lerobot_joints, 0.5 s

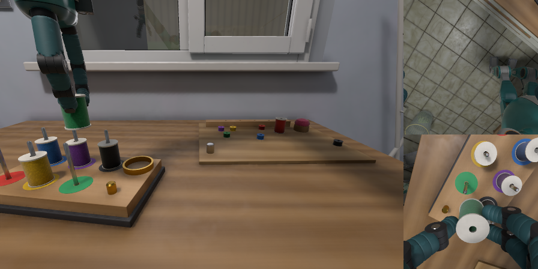R joints 119 49 -76 101 100 -90 87, 475 -41 159, 0 0 -100, 99 -13 0, 23, tips 0 -20 146, 12 19 147, -12 20 147. L joints 29 143 20 77 -40 115 -74, 369 380 480, 0 0 -100, 0 -100 0, 126, tips 0 75 145, 12 -74 147, -12 -74 147. Torso joints 389. Base. Head -34 20. Camera 173 -52 194, 78 -53 -34, -56 -83 0
{"right_j1.pos": 118.8, "right_j2.pos": 48.5, "right_j3.pos": -75.5, "right_j4.pos": 101.3, "right_j5.pos": 99.8, "right_j6.pos": -90.3, "right_j7.pos": 86.7, "right_grip.pos": 18, "right_thumb_x.pos": 0.0, "right_thumb_y.pos": -20.1, "right_thumb_z.pos": 145.6, "right_index_x.pos": 11.5, "right_index_y.pos": 19.5, "right_index_z.pos": 146.7, "right_middle_x.pos": -11.5, "right_middle_y.pos": 20.3, "right_middle_z.pos": 147.2, "left_j1.pos": 28.9, "left_j2.pos": 142.5, "left_j3.pos": 20.5, "left_j4.pos": 77.2, "left_j5.pos": -39.7, "left_j6.pos": 114.7, "left_j7.pos": -73.9, "left_grip.pos": 100, "left_thumb_x.pos": 0.0, "left_thumb_y.pos": 75.1, "left_thumb_z.pos": 145.4, "left_index_x.pos": 11.5, "left_index_y.pos": -74.1, "left_index_z.pos": 146.5, "left_middle_x.pos": -11.5, "left_middle_y.pos": -74.1, "left_middle_z.pos": 146.5, "t1.pos": 388.5, "forward.pos": 0.0, "left.pos": 0.0, "turn_left.pos": 0.0, "pan.pos": -34.0, "tilt.pos": 19.9}

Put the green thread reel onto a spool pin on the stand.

{"right_j1.pos": 118.3, "right_j2.pos": 46.2, "right_j3.pos": -76.0, "right_j4.pos": 101.1, "right_j5.pos": 98.5, "right_j6.pos": -89.3, "right_j7.pos": 88.5, "right_grip.pos": 6, "right_thumb_x.pos": 0.0, "right_thumb_y.pos": -8.6, "right_thumb_z.pos": 141.2, "right_index_x.pos": 11.5, "right_index_y.pos": 10.7, "right_index_z.pos": 143.9, "right_middle_x.pos": -11.5, "right_middle_y.pos": 9.8, "right_middle_z.pos": 143.4, "left_j1.pos": 28.9, "left_j2.pos": 142.5, "left_j3.pos": 20.5, "left_j4.pos": 77.3, "left_j5.pos": -39.7, "left_j6.pos": 114.7, "left_j7.pos": -73.9, "left_grip.pos": 100, "left_thumb_x.pos": 0.0, "left_thumb_y.pos": 75.2, "left_thumb_z.pos": 145.4, "left_index_x.pos": 11.5, "left_index_y.pos": -74.1, "left_index_z.pos": 146.5, "left_middle_x.pos": -11.5, "left_middle_y.pos": -74.1, "left_middle_z.pos": 146.5, "t1.pos": 388.6, "forward.pos": 0.0, "left.pos": -0.1, "turn_left.pos": 0.0, "pan.pos": -33.9, "tilt.pos": 19.9}
